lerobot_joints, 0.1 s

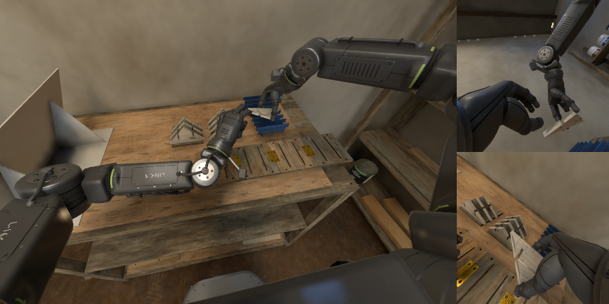R joints 116 53 -119 95 100 -55 39, 564 -231 171, -24 19 -95, 97 10 -22, 67, tips 13 0 105, 20 80 106, 5 80 105, -9 35 50, -18 34 45. L joints 69 20 -95 112 -45 -58 108, 504 -140 207, 71 -61 -35, -30 19 -94, 17, tips 13 -25 104, 20 -54 105, 6 -54 105, -8 -34 56, -18 -33 49. Torso joints 720. Base. Head -11 50. Camera 130 -16 526, 63 -12 -77, -19 -98 0
{"right_j1.pos": 115.7, "right_j2.pos": 52.6, "right_j3.pos": -118.8, "right_j4.pos": 95.0, "right_j5.pos": 99.7, "right_j6.pos": -54.6, "right_j7.pos": 38.5, "right_grip.pos": 84, "right_thumb_x.pos": 12.6, "right_thumb_y.pos": 0.1, "right_thumb_z.pos": 104.5, "right_index_x.pos": 19.7, "right_index_y.pos": 80.1, "right_index_z.pos": 105.7, "right_middle_x.pos": 5.2, "right_middle_y.pos": 80.2, "right_middle_z.pos": 105.3, "right_ring_x.pos": -8.7, "right_ring_y.pos": 35.0, "right_ring_z.pos": 49.7, "right_little_x.pos": -18.0, "right_little_y.pos": 33.8, "right_little_z.pos": 45.4, "left_j1.pos": 68.8, "left_j2.pos": 19.8, "left_j3.pos": -95.3, "left_j4.pos": 111.9, "left_j5.pos": -45.4, "left_j6.pos": -58.2, "left_j7.pos": 108.3, "left_grip.pos": 21, "left_thumb_x.pos": 12.7, "left_thumb_y.pos": -24.8, "left_thumb_z.pos": 104.1, "left_index_x.pos": 20.3, "left_index_y.pos": -54.0, "left_index_z.pos": 105.1, "left_middle_x.pos": 5.5, "left_middle_y.pos": -54.1, "left_middle_z.pos": 105.1, "left_ring_x.pos": -8.4, "left_ring_y.pos": -33.7, "left_ring_z.pos": 55.6, "left_little_x.pos": -18.1, "left_little_y.pos": -33.2, "left_little_z.pos": 49.5, "t1.pos": 720.2, "forward.pos": 0.0, "left.pos": 0.0, "turn_left.pos": 0.0, "pan.pos": -11.0, "tilt.pos": 50.0}

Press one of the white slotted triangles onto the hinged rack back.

{"right_j1.pos": 115.7, "right_j2.pos": 52.4, "right_j3.pos": -118.9, "right_j4.pos": 94.9, "right_j5.pos": 99.6, "right_j6.pos": -54.6, "right_j7.pos": 38.7, "right_grip.pos": 65, "right_thumb_x.pos": 12.7, "right_thumb_y.pos": 6.6, "right_thumb_z.pos": 105.1, "right_index_x.pos": 19.3, "right_index_y.pos": 76.3, "right_index_z.pos": 106.2, "right_middle_x.pos": 5.2, "right_middle_y.pos": 77.0, "right_middle_z.pos": 105.3, "right_ring_x.pos": -8.4, "right_ring_y.pos": 34.7, "right_ring_z.pos": 49.9, "right_little_x.pos": -17.7, "right_little_y.pos": 33.7, "right_little_z.pos": 45.4, "left_j1.pos": 66.7, "left_j2.pos": 13.4, "left_j3.pos": -97.0, "left_j4.pos": 101.1, "left_j5.pos": -54.6, "left_j6.pos": -56.1, "left_j7.pos": 114.9, "left_grip.pos": 20, "left_thumb_x.pos": 12.6, "left_thumb_y.pos": -24.7, "left_thumb_z.pos": 104.1, "left_index_x.pos": 20.3, "left_index_y.pos": -53.8, "left_index_z.pos": 105.1, "left_middle_x.pos": 5.5, "left_middle_y.pos": -53.7, "left_middle_z.pos": 105.1, "left_ring_x.pos": -8.4, "left_ring_y.pos": -33.7, "left_ring_z.pos": 55.9, "left_little_x.pos": -17.9, "left_little_y.pos": -33.2, "left_little_z.pos": 49.6, "t1.pos": 720.4, "forward.pos": -0.1, "left.pos": -0.2, "turn_left.pos": 0.0, "pan.pos": -11.0, "tilt.pos": 50.0}
